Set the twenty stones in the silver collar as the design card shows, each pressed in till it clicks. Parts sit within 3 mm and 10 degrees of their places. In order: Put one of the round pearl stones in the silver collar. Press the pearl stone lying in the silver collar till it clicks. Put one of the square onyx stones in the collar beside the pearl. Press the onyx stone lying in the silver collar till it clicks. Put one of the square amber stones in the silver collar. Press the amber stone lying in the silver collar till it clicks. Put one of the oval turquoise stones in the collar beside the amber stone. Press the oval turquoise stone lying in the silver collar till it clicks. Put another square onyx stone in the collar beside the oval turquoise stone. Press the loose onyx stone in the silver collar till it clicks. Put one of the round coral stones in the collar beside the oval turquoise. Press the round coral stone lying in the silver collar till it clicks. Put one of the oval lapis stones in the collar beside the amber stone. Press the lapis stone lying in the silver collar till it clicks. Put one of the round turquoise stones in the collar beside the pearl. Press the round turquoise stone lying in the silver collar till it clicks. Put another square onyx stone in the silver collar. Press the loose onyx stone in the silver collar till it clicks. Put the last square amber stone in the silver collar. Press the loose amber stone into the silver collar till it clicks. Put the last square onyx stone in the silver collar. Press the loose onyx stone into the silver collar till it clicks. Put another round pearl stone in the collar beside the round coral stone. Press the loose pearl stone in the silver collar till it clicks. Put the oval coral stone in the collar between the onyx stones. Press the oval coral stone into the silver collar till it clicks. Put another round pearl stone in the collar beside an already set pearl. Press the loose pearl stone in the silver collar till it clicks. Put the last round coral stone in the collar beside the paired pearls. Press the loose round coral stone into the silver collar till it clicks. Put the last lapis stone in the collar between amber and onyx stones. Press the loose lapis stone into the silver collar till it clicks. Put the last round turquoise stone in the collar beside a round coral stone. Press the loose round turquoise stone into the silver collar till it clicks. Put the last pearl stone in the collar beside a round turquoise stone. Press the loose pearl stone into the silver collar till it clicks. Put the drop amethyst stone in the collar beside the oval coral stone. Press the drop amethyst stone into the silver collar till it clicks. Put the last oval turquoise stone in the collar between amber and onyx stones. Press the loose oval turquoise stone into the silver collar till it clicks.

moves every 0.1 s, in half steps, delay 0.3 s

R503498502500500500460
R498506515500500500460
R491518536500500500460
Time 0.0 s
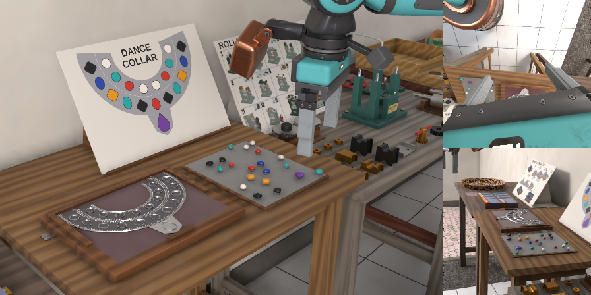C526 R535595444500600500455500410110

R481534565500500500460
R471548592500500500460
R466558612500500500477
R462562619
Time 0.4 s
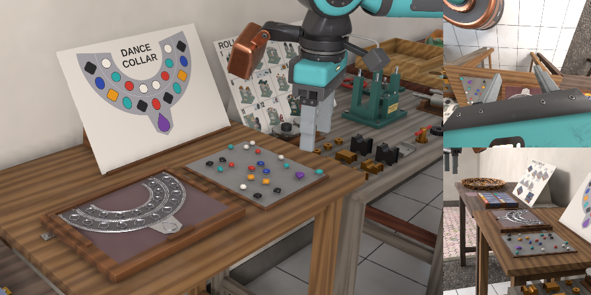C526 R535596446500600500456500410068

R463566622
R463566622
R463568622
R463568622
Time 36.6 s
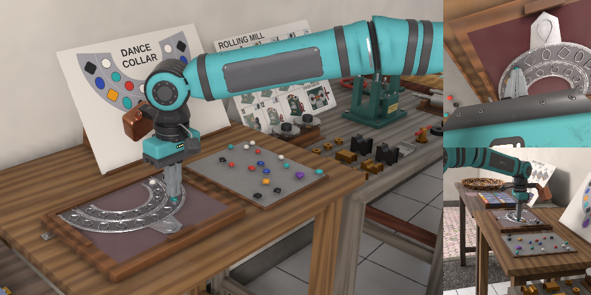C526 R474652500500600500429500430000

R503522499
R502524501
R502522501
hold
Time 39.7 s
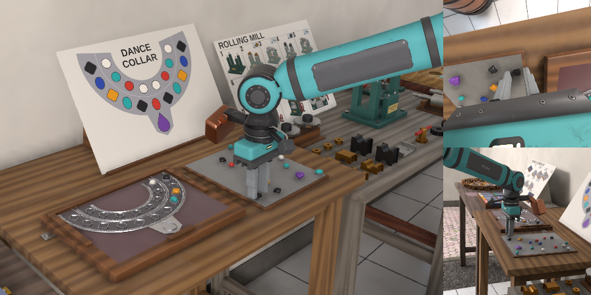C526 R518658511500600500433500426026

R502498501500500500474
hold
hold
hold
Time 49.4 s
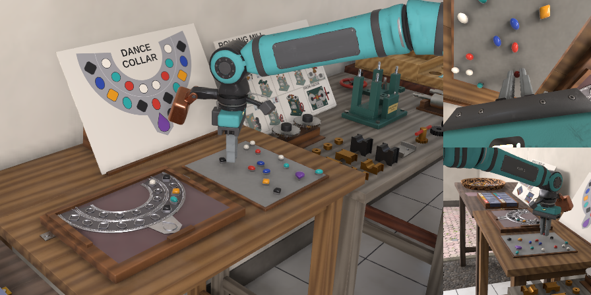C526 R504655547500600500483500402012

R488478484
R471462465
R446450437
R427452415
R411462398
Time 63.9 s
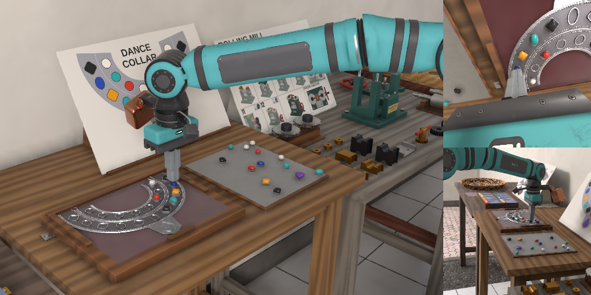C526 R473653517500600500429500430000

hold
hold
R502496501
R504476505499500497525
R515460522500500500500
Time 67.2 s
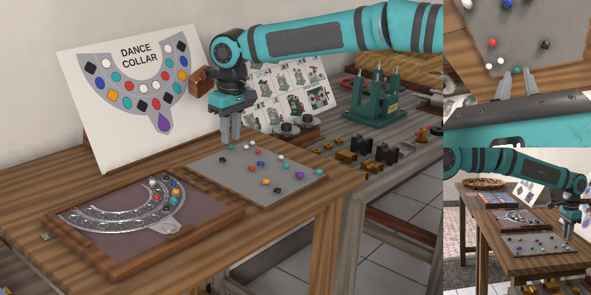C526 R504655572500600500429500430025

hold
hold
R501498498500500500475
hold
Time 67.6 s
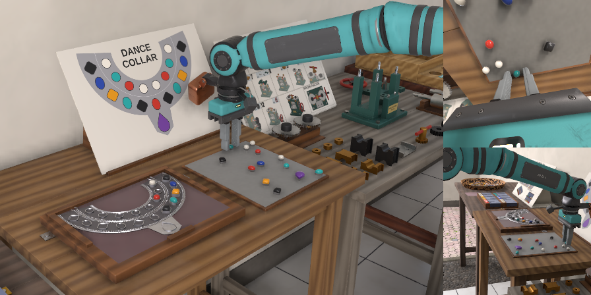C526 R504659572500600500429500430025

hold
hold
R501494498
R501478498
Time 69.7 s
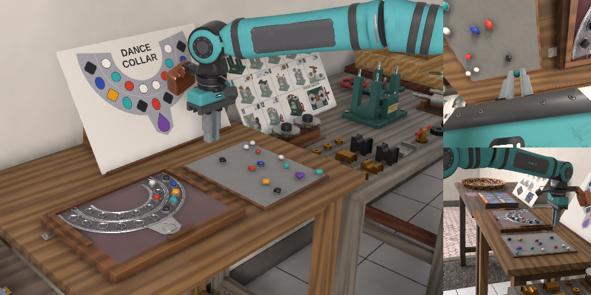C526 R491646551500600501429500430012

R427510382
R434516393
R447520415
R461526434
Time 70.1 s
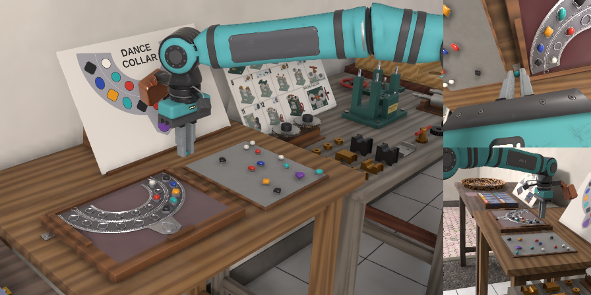C526 R477645530500600501429500430012

R475528458
R488530477
R494528490
R499522497
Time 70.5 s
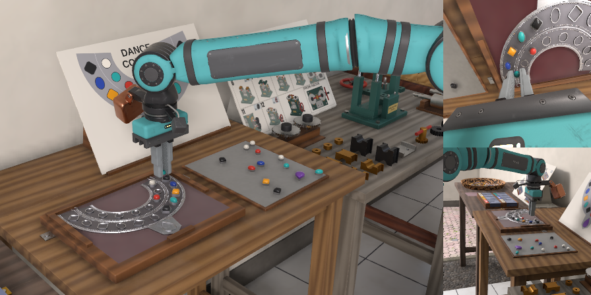C526 R467649514500600501429500430012

R503516499
R504512500
hold
hold
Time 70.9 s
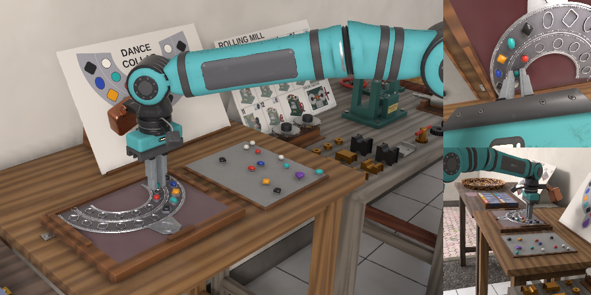C526 R465654510500600500429500430012

hold
R502498501500500500510
R502498501500500500507
hold
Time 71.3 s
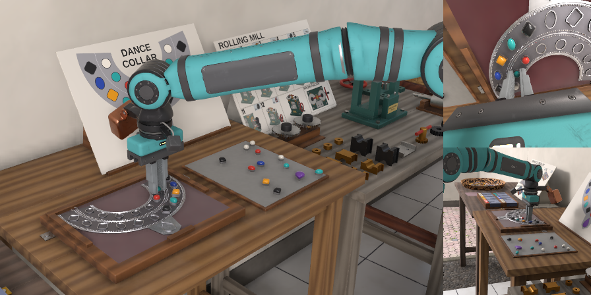C526 R465656510500600500429500430012

R502496501
R502488501
R502476501
R503470499
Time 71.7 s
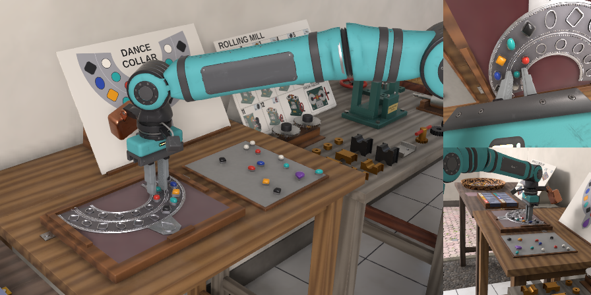C526 R465656510500600500429500430019

R503476499
hold
hold
hold
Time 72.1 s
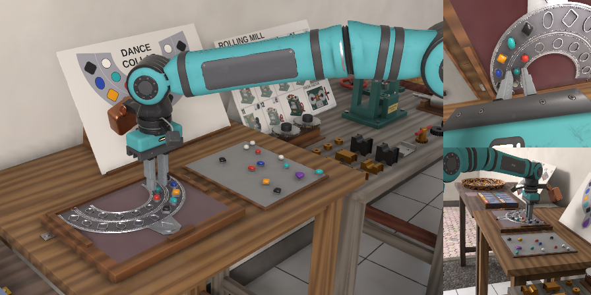C526 R465653510500600500429500430019

R503496502500500500481
hold
hold
R502498501
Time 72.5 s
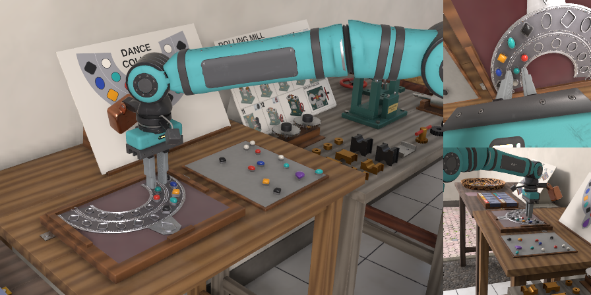C526 R465652510500600500429500430019

R502504501
R502514501
R502522501
R502524501
R503520499
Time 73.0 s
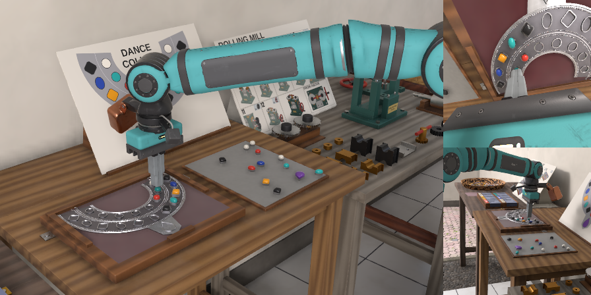C526 R465652510500600500429500430000

R503520499
hold
hold
R502498501
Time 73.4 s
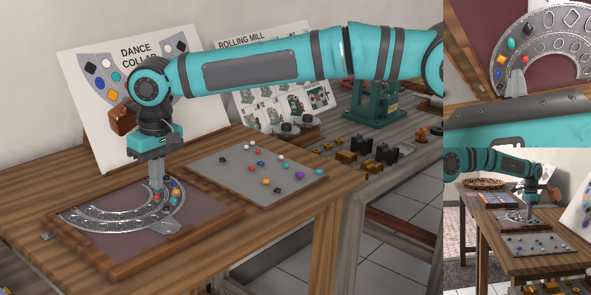C526 R465654510499600500429500430000

R505476503498500499526
R516460516500506500500
R532450537499512502500
R556454564499522502500
R572466587500528500500
R584478603500532500500
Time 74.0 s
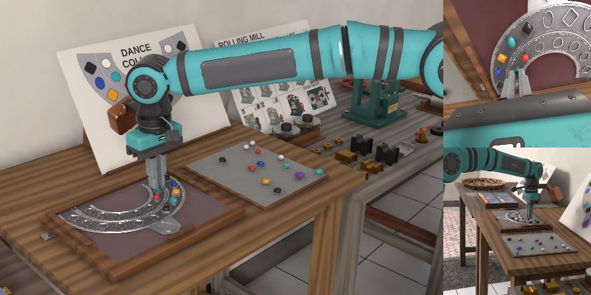C526 R465652511500600500428500430019

R588488608500532500500
R587500610500532500500
R586510607501532498500
R584522603501532498500
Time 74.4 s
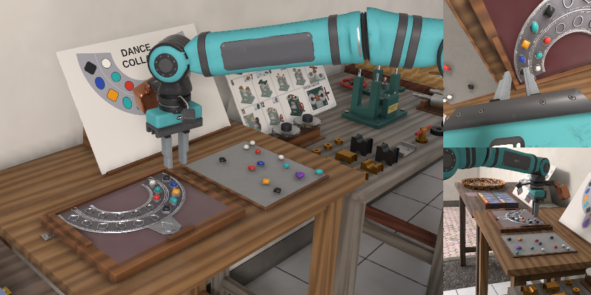C526 R476646524500600500419500442026

R577532595501530498500
R561538574503524499500
R544538553502518501500
R525526528
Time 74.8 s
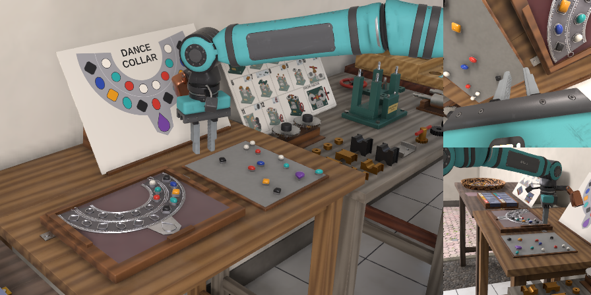C526 R488647540500600499410499456026

R513512514500506500500
R505502503501502498500
hold
R501498498
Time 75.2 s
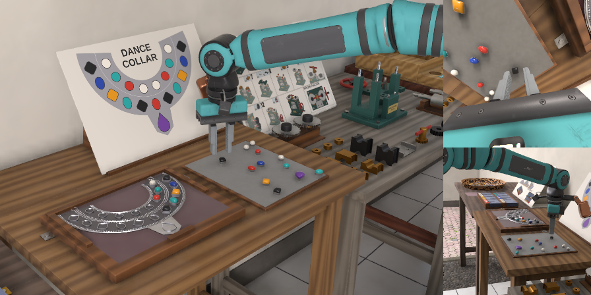C526 R498654553499600500405499470026

hold
R501506498
R500520500
R500528500
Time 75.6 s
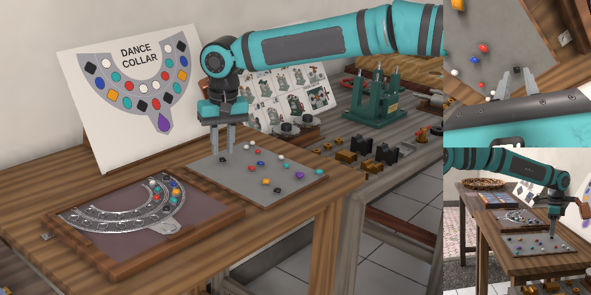C526 R499654553500600500404500471026

R502526501
R503514499
R503506499
hold
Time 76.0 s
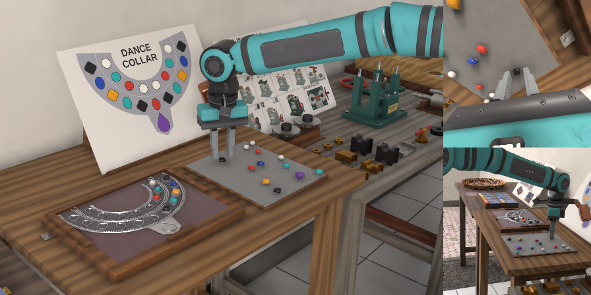C526 R499656553500600500404500471026

hold
R503498499500500500474
hold
hold
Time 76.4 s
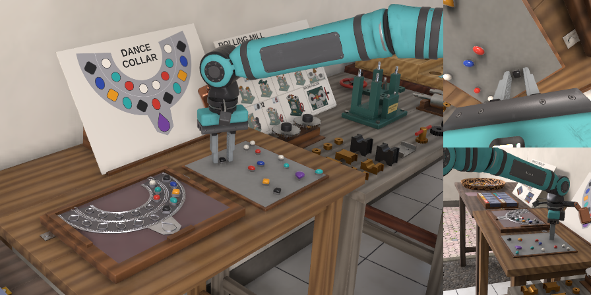C526 R499659554500600500404500471026

hold
hold
hold
R501486498
R501468498
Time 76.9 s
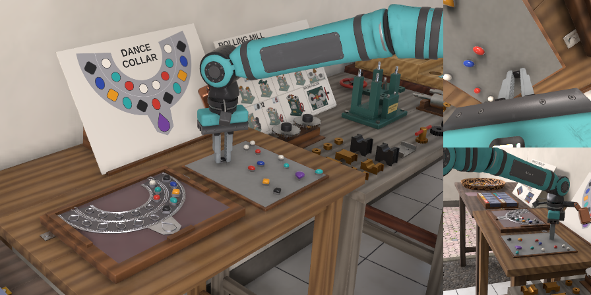C526 R499660554500600500404500471014

R501460498
hold
R500486500
hold
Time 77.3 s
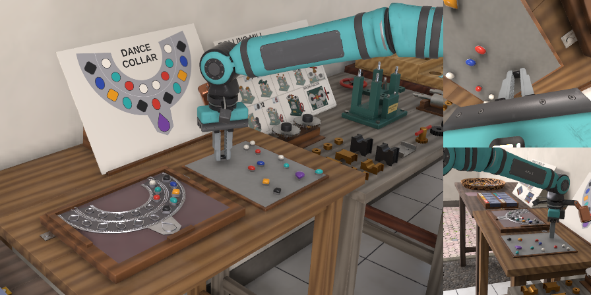C526 R499657553500600500404500471014

hold
hold
hold
hold
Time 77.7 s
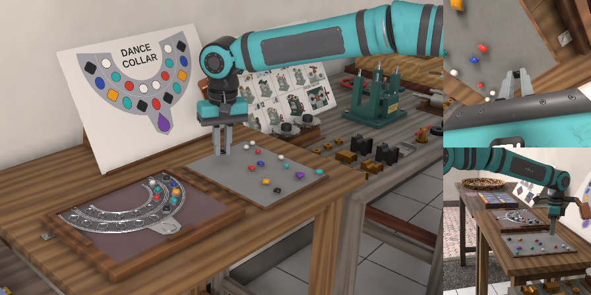C526 R499654553500600500404500471014

R492482482500504500500
R480466459500506500500
R462456425500510500500
R447456399500512500500
R437464381500514500500
R434472373499514502500
R433478372499516502500
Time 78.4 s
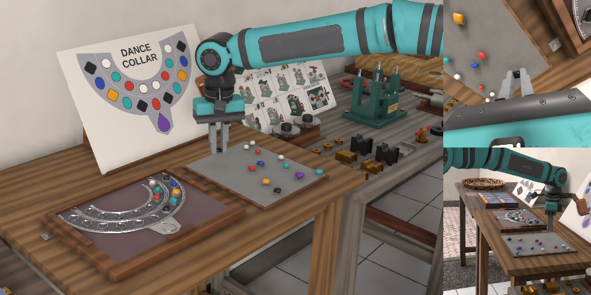C526 R496650548500600500404500474014

R434484370499516502500
R432490369499516502500
R432496369497514501500
R433500372497514501500
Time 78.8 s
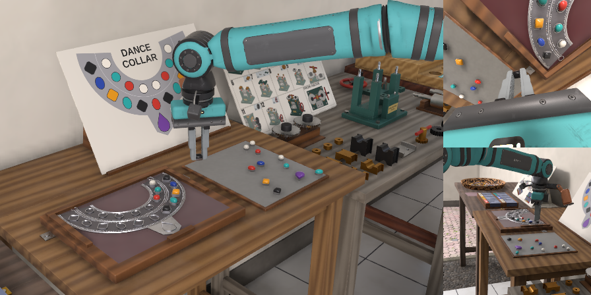C526 R485645527500600501402500482014

R434506373498514499500
R437512381500514500500
R444516392499514502500
R455520412499512502500
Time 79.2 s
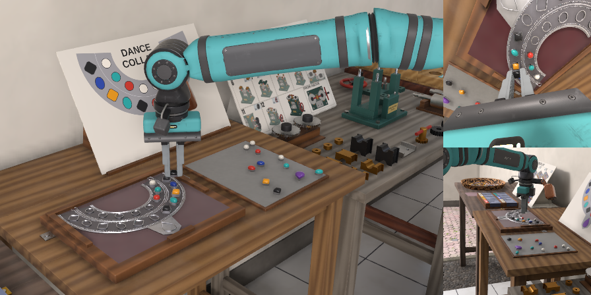C526 R473645505500600500400500491014

R467524433497508501500
R478528458
R488528477
R495526488
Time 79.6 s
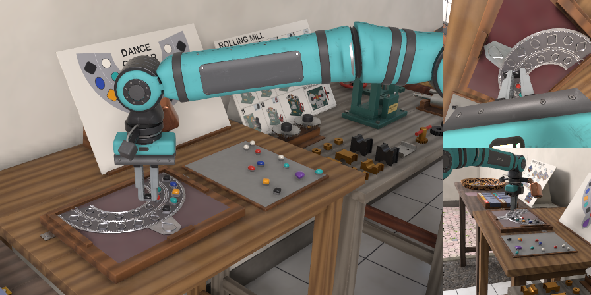C526 R463647488500600501400500499014

R500522496
R501518498
R502512501
hold
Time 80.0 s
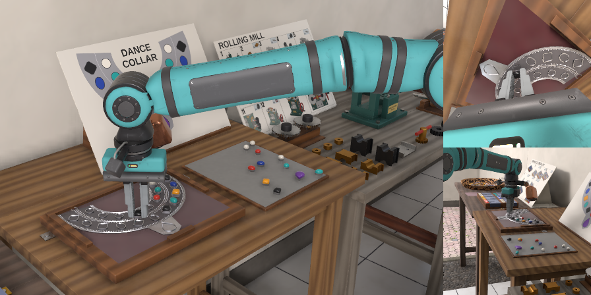C526 R459652480500600500400500501014

hold
hold
hold
hold
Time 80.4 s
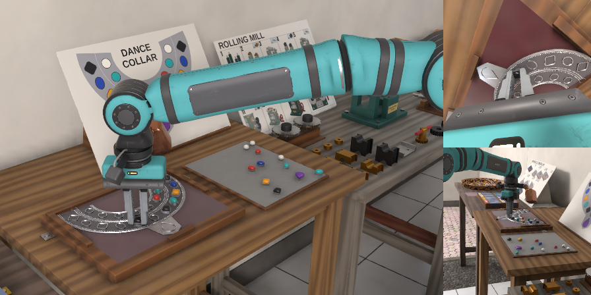C526 R459656480500600500400500501014

hold
R505496503
hold
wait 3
R502498501502502501510
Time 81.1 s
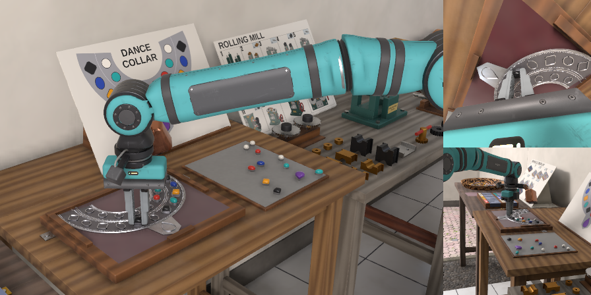C526 R459656480500600500400500501014

R502498501502502501506
R502496501500500500500
hold
R502488501
R503476499
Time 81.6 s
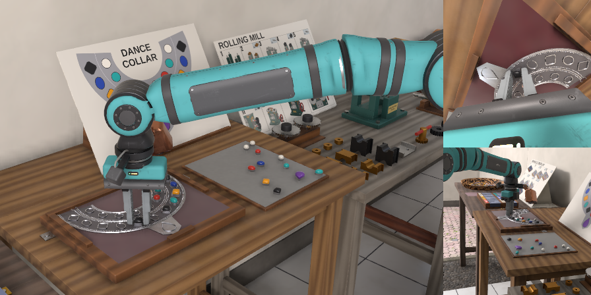C526 R459656480500600500400500502020

R503470499
hold
R502488501
hold
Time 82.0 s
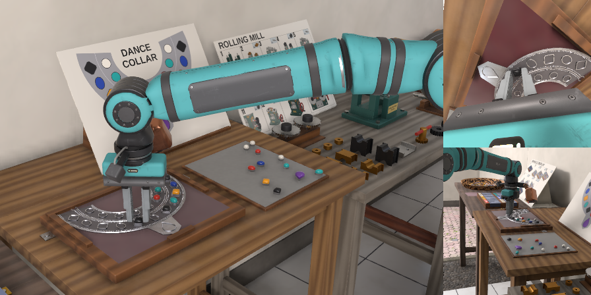C526 R459654480500600500400500501020

R504496500500500500480
R504496500
hold
R502496501
